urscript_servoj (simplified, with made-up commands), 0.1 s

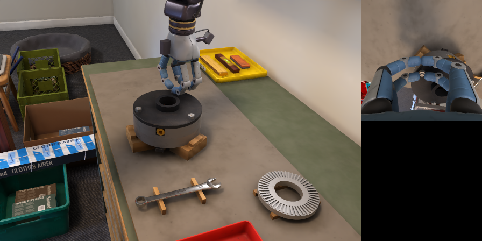R joints -26 34 82 0 64 102, 873 274 103, -1 0 -100, 24 -97 0, 0, tips 18 -8 130, 18 6 130, -18 12 131, -18 -12 131. Torso joints 293. Base. Camera 617 -377 483, 31 77 -56, 94 -35 4
servoj([-0.4538, 0.5891, 1.4384, 0.0035, 1.1195, 1.7812])
rq_move(255)
set_thumb([0.018, -0.008, 0.130])
set_index([0.018, 0.006, 0.130])
set_middle([-0.018, 0.012, 0.131])
set_ring([-0.018, -0.012, 0.131])
set_torso([0.293])
set_base([0.000, 0.000, 0.0000])

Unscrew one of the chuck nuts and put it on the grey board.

servoj([-0.4669, 0.5848, 1.4456, 0.0069, 1.1109, 1.3217])
set_thumb([0.018, -0.006, 0.129])
set_index([0.018, 0.004, 0.128])
set_middle([-0.018, 0.008, 0.129])
set_ring([-0.018, -0.008, 0.129])
